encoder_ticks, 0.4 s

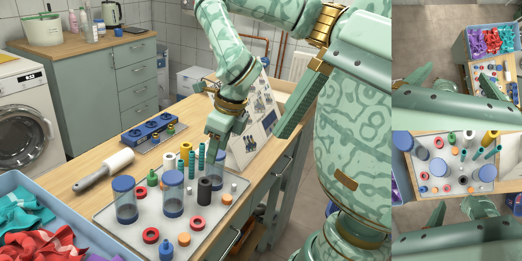R joints 113 35 -121 123 -118 86 -68, 384 -172 210, 9 -13 -99, -79 -62 1, 54. L joints 124 46 -93 113 127 -103 109, 466 177 443, 41 -7 -91, 13 -98 13, 110. Torso joints 418. Base. Camera 670 315 598, -37 -78 -51, -91 41 3
3335,2450,672,3447,708,3026,1269,54,3453,2568,988,3331,3497,874,3286,110,418,0,0,2048

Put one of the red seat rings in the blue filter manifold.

3188,2336,659,3258,645,3002,1437,54,3453,2568,988,3331,3497,875,3286,110,418,0,0,2048
